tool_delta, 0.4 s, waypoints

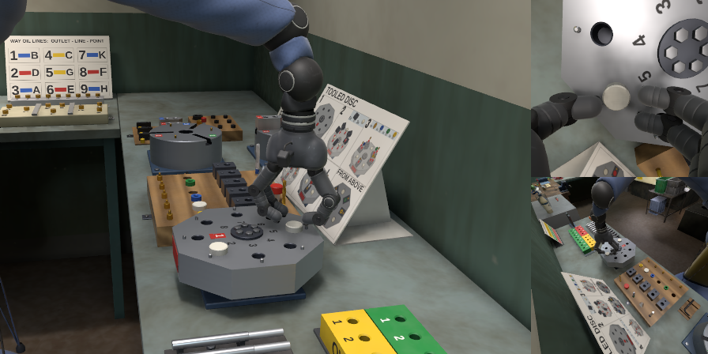R 64 443 1027, -1 100 0, -91 -1 41, 34, tips 0 -29 159, 15 28 160, -15 27 160. Camera 1356, 1 33 94, 100 -3 0

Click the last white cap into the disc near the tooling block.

R460595486500500447501t500501500i500500500m500500500
